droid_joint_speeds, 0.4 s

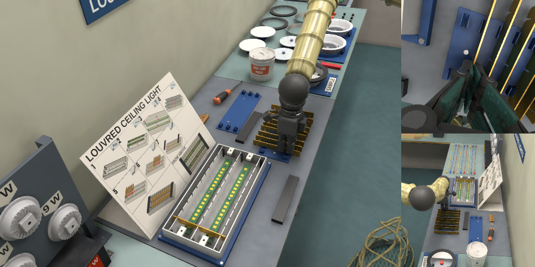R joints 101 38 61 123 85 66 -89, 580 -80 31, 1 0 -100, -12 -99 0, 1. Torso joints 605. Camera 515 742 812, 31 -69 -66, -94 -34 -8

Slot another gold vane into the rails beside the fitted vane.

[0.15, 0.03, 0.06, 0.05, 0.17, 0.08, -0.04, 1.00, 0.000]
